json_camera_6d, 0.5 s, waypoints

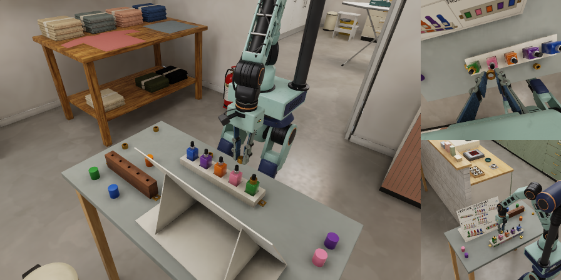R 102 52 892, -1 82 58, -77 -38 52, 23. Base. Camera 701, 2 -81 -58
{"arm": {"position": [0.102, 0.052, 0.892], "rotation": [-0.639, 0.440, -0.631, -0.769, -0.376, 0.516], "gripper": 0.023}, "base": [0.000, 0.000, 0.000]}

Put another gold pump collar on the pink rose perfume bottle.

{"arm": {"position": [0.089, 0.064, 0.895], "rotation": [-0.640, 0.435, -0.634, -0.769, -0.380, 0.515], "gripper": 0.012}, "base": [0.000, 0.000, 0.000]}
